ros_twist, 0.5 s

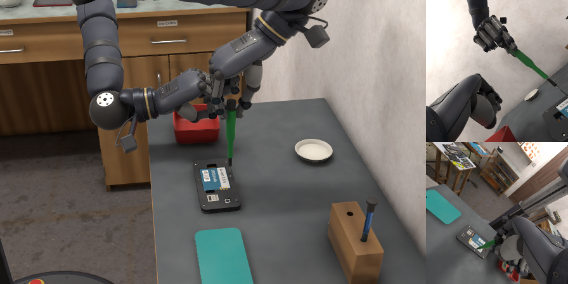R 484 -79 1022, -5 5 -100, -95 -32 4, 1, tips 15 37 124, 15 61 125, 7 45 63, -10 43 56, -22 42 51. L 474 34 961, 83 26 -49, -51 2 -86, 0, tips 21 -44 81, 17 -48 124, 6 -44 74, -10 -40 66, -23 -38 60. Base. Camera 509 -868 1489, -6 83 -56, 100 7 -1

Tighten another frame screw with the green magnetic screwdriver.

right_twist: {linear: {x: 0.002, y: 0.002, z: -0.003}, angular: {x: 0.00, y: 0.00, z: 0.00}}
right_gripper: {position: 0.000}
right_thumb: {thumb_x: 0.000, thumb_y: 0.000, thumb_z: 0.000}
right_index: {index_x: 0.000, index_y: 0.000, index_z: 0.000}
right_middle: {middle_x: 0.000, middle_y: 0.000, middle_z: 0.000}
right_ring: {ring_x: 0.000, ring_y: 0.000, ring_z: 0.000}
right_little: {little_x: 0.000, little_y: 0.000, little_z: 0.000}
left_twist: {linear: {x: 0.000, y: 0.000, z: 0.000}, angular: {x: 0.00, y: 0.00, z: 0.00}}
left_gripper: {position: 0.000}
left_thumb: {thumb_x: 0.000, thumb_y: 0.000, thumb_z: 0.000}
left_index: {index_x: 0.000, index_y: 0.000, index_z: 0.000}
left_middle: {middle_x: 0.000, middle_y: 0.000, middle_z: 0.000}
left_ring: {ring_x: 0.000, ring_y: 0.000, ring_z: 0.000}
left_little: {little_x: 0.000, little_y: 0.000, little_z: 0.000}
cmd_vel: {linear: {x: 0.000, y: 0.000}, angular: {z: 0.000}}
